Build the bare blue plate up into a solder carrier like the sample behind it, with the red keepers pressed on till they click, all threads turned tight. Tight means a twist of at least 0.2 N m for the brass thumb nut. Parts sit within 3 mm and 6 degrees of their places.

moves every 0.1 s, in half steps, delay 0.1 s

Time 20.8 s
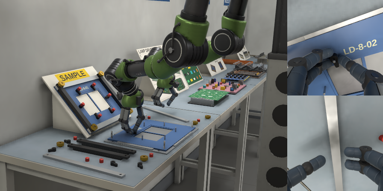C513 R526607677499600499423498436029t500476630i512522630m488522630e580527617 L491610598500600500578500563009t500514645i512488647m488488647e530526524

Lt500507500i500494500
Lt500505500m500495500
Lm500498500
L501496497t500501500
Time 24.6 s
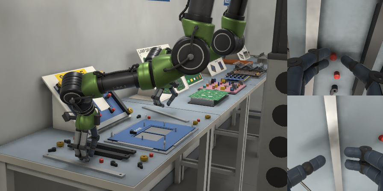C513 R526607677499600499423498436029t500476630i512522630m488522630e580527617 L458612535500600500541500591019t500519646i512483646m488482647e532528510

hold
L502500499
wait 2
Lt500495500i500505500m500506500
hold
Lt500495500i500505500
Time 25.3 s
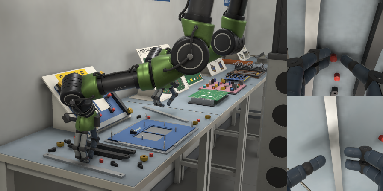C513 R526607677499600499423498436029t500476630i512522630m488522630e580527617 L458613535500600500541500591016t500517646i512485647m488483647e532528510

Lt500495500i500505500m500507499
Lt500495500i500505500m500507499
Lt500495500i500505500
Lt500499500i500505500m500503500
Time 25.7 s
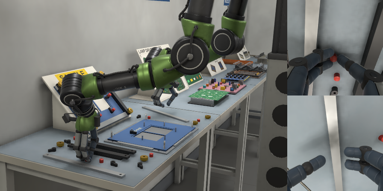C513 R526607677499600499423498436029t500476630i512522630m488522630e580527617 L458613535500600500541500591005t500512646i512490647m488490647e532528510

Lt500497498i500502499m500502499
L501496497t500496498
L502484499t500494498i500503498m500504498
L506468508500502500500t500495499i500503499m500504499
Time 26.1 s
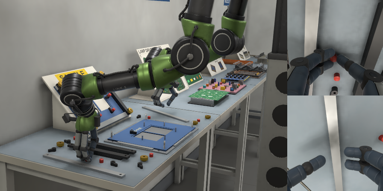C513 R526607677499600499423498436029t500476630i512522630m488522630e580527617 L458613535500600500541500591003t500511645i512491647m488491647e532528510

L518448531500508500500
L533440560500518500500
L549444590500528500500
L561456611500536500500
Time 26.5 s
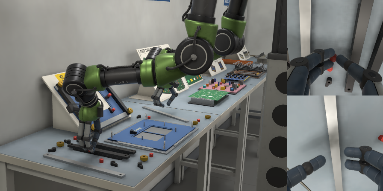C513 R526607677499600499423498436029t500476630i512522630m488522630e580527616 L461605541500600500546500589002t500510646i512491647m488491647e535528510

L567468626500538500500
L571478630500538500500
L572486632502538499500
L572494632502538499500
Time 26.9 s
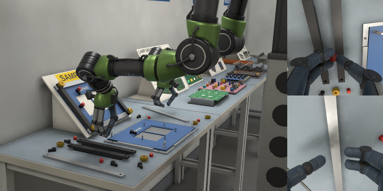C513 R526607677499600499423498436029t500476630i512522630m488522630e580527617 L471600561499600499564501577002t500510646i512491647m488491647e537528511

L572500632502540499500
L569506629502542499500
L565510620502542499500
L555514604502538499500
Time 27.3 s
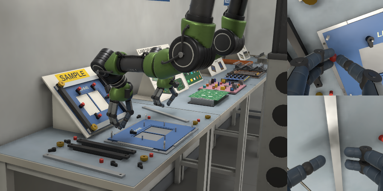C513 R526607677499600499423498436029t500476630i512522630m488522630e580527616 L482600582499600499579501561002t500510646i512491647m488491647e534528516

L546516583502534499500
L532514558501526497500
L519508533
hold
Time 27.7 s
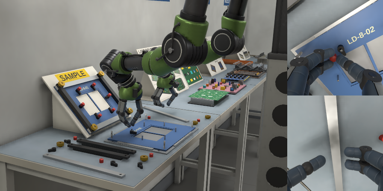C513 R526607677499600499423498436029t500476630i512522630m488522630e580527616 L489602596499600499589501545002t500510646i512491647m488491647e529526524

L503500503502502499500
hold
hold
hold
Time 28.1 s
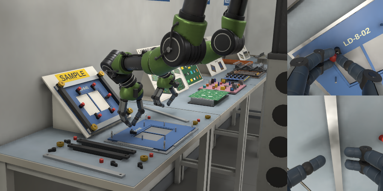C513 R526607677499600499423498436029t500476630i512522630m488522630e580527616 L490603597500600500590500544002t500510646i512491647m488491647e528526525

L504500500
L506502504
L509502505
L509504505
L505504502
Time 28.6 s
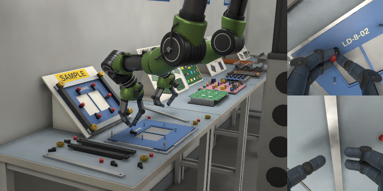C513 R526607677499600499423498436029t500476630i512522630m488522630e580527616 L490603598500600500590500544002t500510646i512491647m488491647e529526526

L504506500
L502508499
L502510499
L502510499
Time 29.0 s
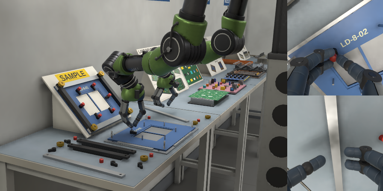C513 R526607677499600499423498436029t500476630i512522630m488522630e580527616 L491604598500600500590500544002t500510646i512491647m488491647e528526526

L502510499
L501510497
L501510497
L501508497
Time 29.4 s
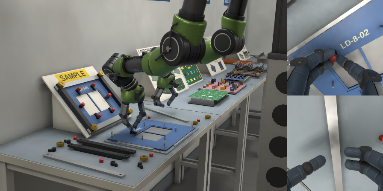C513 R526607677499600499423498436029t500476630i512522630m488522630e580527616 L491606598500600500590500544002t500510646i512491647m488491647e528525526

hold
hold
hold
R499508498
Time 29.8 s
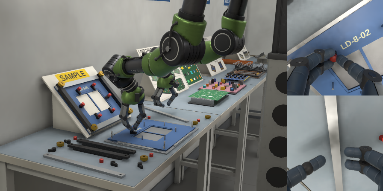C513 R526607677498600499423498436029t500476630i512522630m488522630e580527616 L491607598500600500590500544002t500510646i512491647m488491647e528525527

R499518498
R497530499
R498538501
R500538500
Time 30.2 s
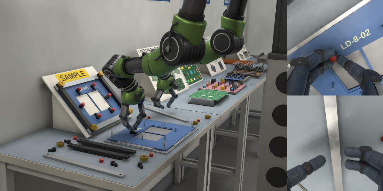C513 R525610677499600499423498436029t500476630i512522630m488522630e579527617 L491607598500600500590500544002t500510646i512491647m488491647e528525527

R501534497
R501526497
R501520497
hold
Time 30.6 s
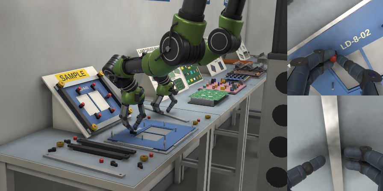C513 R525616677499600499423498436029t500476630i512522630m488522630e577526619 L491607598500600500590500544002t500510646i512491647m488491647e528525527

hold
hold
hold
Rt500504500i500495500m500495500 Lt500498499i500502499m500502499
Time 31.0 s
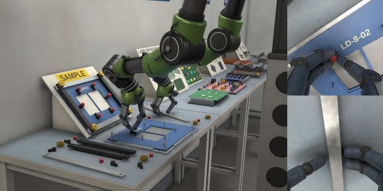C513 R525617677499600499423499436028t500477629i512522630m488522630e576526619 L491607598500600500590500544002t500510646i512491647m488491647e528525527

Lt500499500i500500501m500501500
R499502498498500501500t500504500 Lt500502500i500498500m500498500
Rt500504500i500495500m500495500 Lt500503500i500497500m500497500
Rt500504500i500500501m500498500 Lt500504500i500496500m500496500
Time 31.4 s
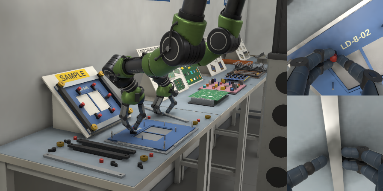C513 R525617677499600499423498436021t500480629i512518630m488518630e576526619 L491607598500600500590500544005t500512646i512490647m488490647e528525527

Rt500504501i500501500m500501500 Lt500506500i500493500m500493500
Rt500504501
Rt500506496i500493497m500494497 Lm500497499
Rt500513491i500487494m500487494 Li500499500
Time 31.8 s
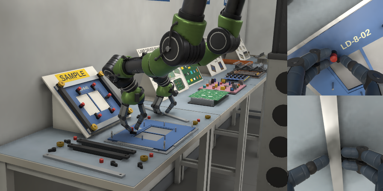C513 R525617677499600499423498436018t500483629i512518631m488518630e576526619 L491607598500600500590500544017t500518646i512484647m488484647e528525527

Rt500518486i500483491m500483491
Rt500517488i500485492m500485493 L499494498t500499499
Rt500514492 L502486499
Rt500515491i500485492m500485492 L499480498
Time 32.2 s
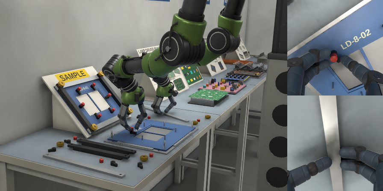C513 R525617677499600499423498436011t500486625i512515630m488515629e576526619 L491607598500600500590500544017t500518646i512483647m488484646e528525527

L499476498
L491480495
L483486490
R503496497 L477492488
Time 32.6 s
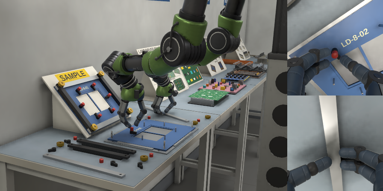C513 R525617677499600499423498436011t500486625i512514630m488514630e576526619 L490603598500600500590500544016t500517645i512483647m488484646e528526526

R503484497 L476498486
R507462492 L483504490
R511434486t500517489 L490508493
R510410469501488502500 L498512495
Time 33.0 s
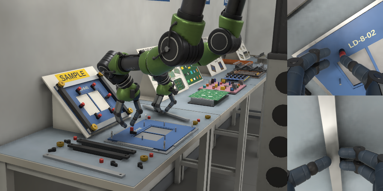C513 R525614677499600499423498436011t500485627i512513629m488513629e577527618 L487603596500600500590500544016t500517645i512483647m488484646e527525526

R506396449503468503500 L500514496
R492394427504444505500 L503516497
R475400406506424504500 L501520497t500501501
R457416390507410506500 L500520496
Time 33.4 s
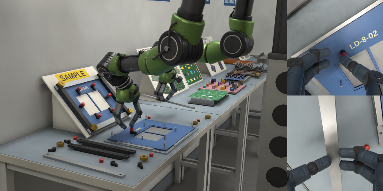C513 R526598668497600500437498423011t500486627i512513629m488513629e587528611 L487605596500600500590500544015t500516644i512483647m488484646e526525527

R442436379509402505500
R430458373509398505500t500518487i500486493m500486493 L500512496t500503502
R421478371511398504500 L500500496
R415496374511396506500 L500486496t500504503
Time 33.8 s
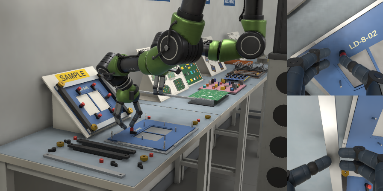C513 R517588649494600503486502401011t500486627i512514630m488514630e598528605 L487605596501600501590499544015t500516644i512483647m488484646e526525527

R410512376513396505500 L498474495
R410528382513394505500 L488462488499490503500
R411544389515394504500 L466456473501468502500t500499499
R415556402515398504500 L443460455500442500500
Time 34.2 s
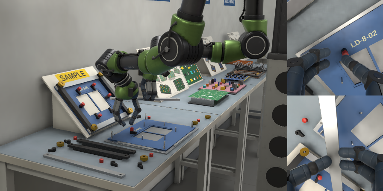C513 R502590630490599506542509410010t500486627i512514630m488514630e601528606 L485601595500600500589500546019t500520647i512483647m488484646e527525526

R421562417514406502500 L417470441500420500500t500498499
R432560436512420503500 L398482429500406500500
R447554456510436502500 L386490422500400500500
R465540472506456504500 L382496417500398500500
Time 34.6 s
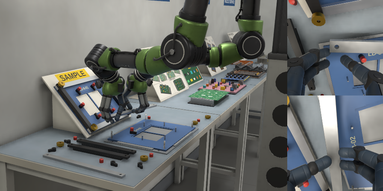C513 R489600618487599508581516443010t500486627i512514630m488514630e596528607 L472596586500600500561500580017t500518646i512483647m488484646e528527520

R485524485 L377500417499398503500
R494510492501488502500t500519486i500485492m500485492 L380506418499396503500
L383512419499396503500
L388516421499396503500
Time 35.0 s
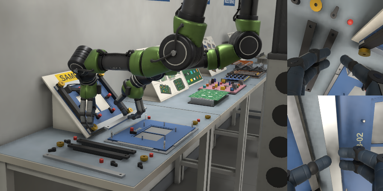C513 R486604615484598508588517456010t500486627i512513631m488513630e593528607 L452597573501600500507500600017t500518646i512483647m488484646e527527517

L392518425499396503500
L404520433499400503500
L418520445499408503500
L437518456499422503500
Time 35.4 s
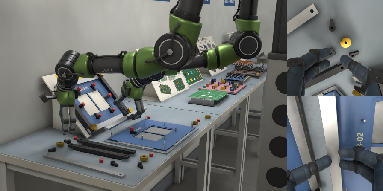C513 R486604615485598508588517456010t500486627i512513631m488513631e593528607 L435600561501600500451500587017t500518646i512483647m488484646e523526516

R503498501 L453514468499438503500
L471510480499458503500
L487506490
L497502497499490503500
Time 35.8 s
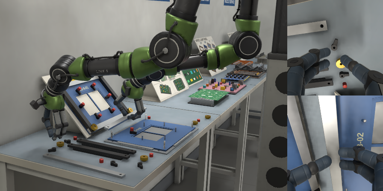C513 R486604615484598508588517456010t500486627i512513631m488513631e593528607 L427602555501600500425500566017t500518646i512483647m488484646e519525516

hold
hold
hold
Lt500502500i500498500m500498501
R505498498501500502500 L502504499
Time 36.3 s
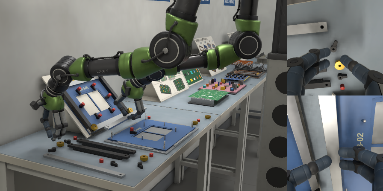C513 R486604615484598508588517456010t500486627i512513631m488513631e593528607 L427603555500600500423500564017t500518646i512483647m488484646e519525516

R511498495502500504500 L501508497
R515500493502500505500t500519485 L501512497m500499500
R516502493503500507500 L501512497
R516504493 L502512499
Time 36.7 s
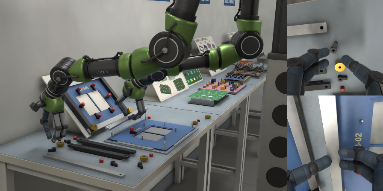C513 R487604615483598509588519456010t500486627i512513631m488513631e595528607 L426604555500600500424500564021t500520646i512482647m488482647e519525517

R513506494502500505500 L502512499
R509508496 L502514499
R505510498 L502514499
R504512498 L500514500
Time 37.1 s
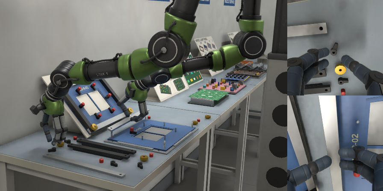C513 R489605614480597510587522456010t500486627i512514631m488514631e597528608 L426607555500600500424500564021t500520646i512482647m488482647e518525517

R502512499 L502514499
R502514499 L502514499
R502518499t500516488i500483489m500483489 L502512499
R503498501 L500496500
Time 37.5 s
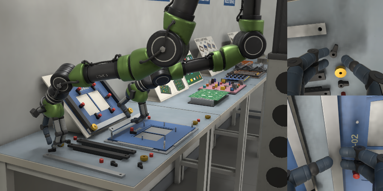C513 R489606613479597510587523456009t500489624i512515633m488515632e597528608 L426609555500600500424500564021t500520646i512482647m488482647e517524517

Rt500514492i500481487m500481487
Rt500512495i500480486m500480486
Rt500510497i500479485m500479485
hold
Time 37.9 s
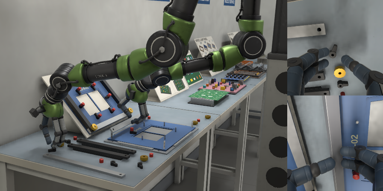C513 R489606614480597510587522456008t500491621i512516634m488516634e597528608 L426608555500600500424500564021t500520646i512482647m488482647e517524517

hold
R502492499
R500488500
R493486503
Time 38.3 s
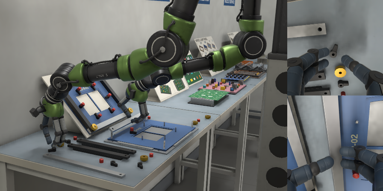C513 R489606614480597510587522456009t500489625i512515634m488516634e597528608 L426608555500600500424500564021t500520646i512482647m488482647e517524517

R487488506
R484490509
R488494508501500502500
R491496504
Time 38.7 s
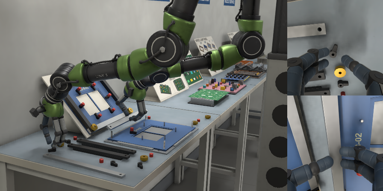C513 R487604615480597510587522456009t500489625i512515634m488515633e596528607 L426608555500600500424500564021t500520646i512482647m488482647e517524517

hold
hold
hold
hold
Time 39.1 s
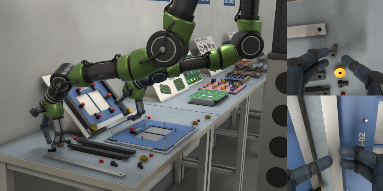C513 R486604615479597510587523456010t500487627i512514632m488514632e595528607 L426608555500600500424500564021t500520646i512482647m488482647e517524517

R505498498t500516489i500483487m500483487
R510500498498500496500t500518487i500485489m500485489
R514500496499500494500
R514502496499500494500i500487493m500487493
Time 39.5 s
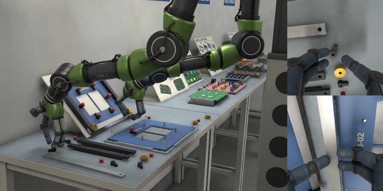C513 R486604615480598510587522456010t500484630i512511629m488511628e596528607 L426608555500600500424500564021t500520646i512482647m488482647e517524517

R513504494499500494500
R509508496
R507510497498500496500t500520484i500488493m500488493
R504510498
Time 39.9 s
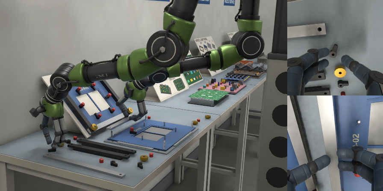C513 R488605614483598509588519456010t500484630i512511629m488511629e596528607 L426608555500600500424500564021t500520646i512482647m488482647e517524517

R504512500
R503512501
R504514500
R504518500
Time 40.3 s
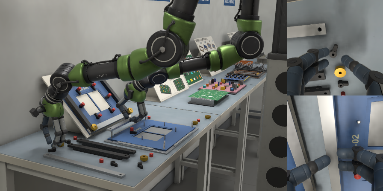C513 R488606614484598509588519456010t500484629i512511628m488511628e595528607 L426608555500600500424500564021t500520646i512482647m488482647e517524517

R502498499500500500500t500521483i500489495m500489496
hold
Rt500522482i500491498m500491499
hold
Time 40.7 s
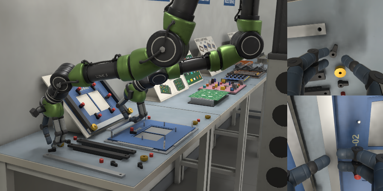C513 R488607614484598509588519456010t500484629i512511628m488511628e595528607 L426608555500600500424500564021t500520646i512482647m488482647e517524517

R504500500i500488495m500489495
hold
Ri500486492m500486493
hold
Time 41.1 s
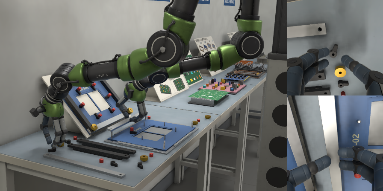C513 R488606614483598509588519456010t500485627i512513631m488513630e595528607 L426608555500600500424500564021t500520646i512482647m488482647e517524517

hold
R504502500
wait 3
R503500501
R504498500
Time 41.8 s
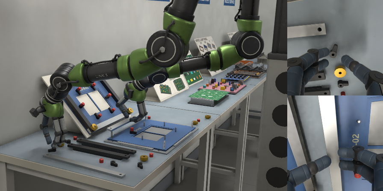C513 R488606614483598509588519456010t500485627i512513631m488513630e595528607 L426608555500600500424500564021t500520646i512482647m488482647e517524517

R506498499
R506498499
R502496499
R497496499
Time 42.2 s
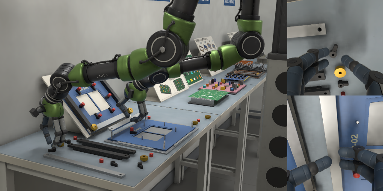C513 R489606614484598509588519456010t500487626i512514632m488514632e596528607 L426608555500600500424500564021t500520646i512482647m488482647e517524517

R497494497t500517488i500483489m500483489
R496494500t500514491i500481486m500481486
R496496502t500509496i500479484m500479484
Rt500504505i500480485m500479485
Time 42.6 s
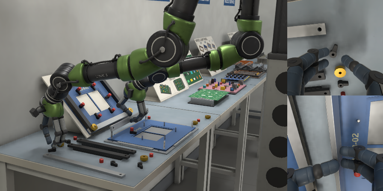C513 R488605614484598509588519456000t500500614i512510631m488510631e595528607 L426608555500600500424500564021t500520646i512482647m488482647e517524517

R501502502t500502506i500491496m500491496
Ri500493498m500493498
R502498499t500504503i500491496m500491496
Rt500505501i500489494m500490494
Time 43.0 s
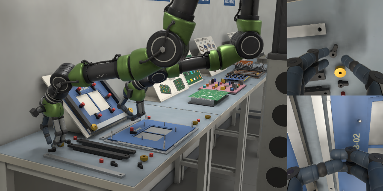C513 R488605614484598509588519456000t500502618i512501627m488501627e595528607 L426608555500600500424500564021t500520646i512482647m488482647e517524517

Rt500506499i500489493m500489493
Rt500506499i500488493m500488493
Rt500503501i500492495m500492495
Rt500497506i500498499m500498499
Rt500493508i500503501m500503501
Rt500492509i500503501m500503501
Rt500491508i500503500m500503500
Ri500502500m500502500
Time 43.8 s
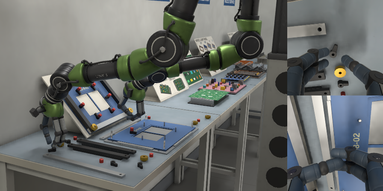C513 R488605614484598509588519456000t500503622i512502631m488502631e595528607 L426608555500600500424500564021t500520646i512482647m488482647e517524517

hold
R502504499
R502510499
R502514499
R503514501
R503514501
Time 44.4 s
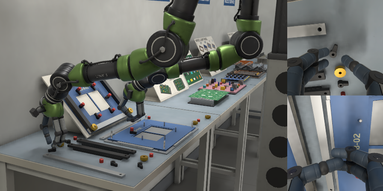C513 R487607614484598509588519456000t500503622i512502631m488502631e594528607 L426608555500600500424500564021t500520646i512482647m488482647e517524517

R503514501
R502514499
R502514499
R500514500
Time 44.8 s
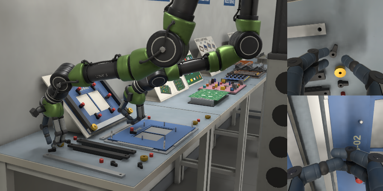C513 R488609614484598509588519456000t500503622i512502631m488502631e594528607 L426608555500600500424500564021t500520646i512482647m488482647e517524517

R500514500
R502514499
R502514499
R502514499
